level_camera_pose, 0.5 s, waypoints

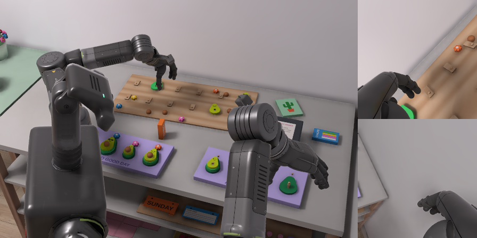R 214 706 644, 0 100 0, 98 0 21, 96, tips 15 -12 123, 21 106 124, 4 106 125, -13 107 122, -28 104 102. L -82 949 1392, 0 100 -1, -53 -1 -85, 69, tips 15 -5 124, 24 -89 125, 6 -89 125, -10 -40 66, -21 -39 59. Base. Camera 1034, -2 63 77, 100 3 0
R553677411500600500598500521096t500500500i500500500m500500500r500500500l500500500 L479737598500600499447499415069t500500500i500500500m500500500r500500500l500500500 B500500500

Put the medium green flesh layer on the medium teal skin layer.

L469743617500600500469500405070t500501500l499500500
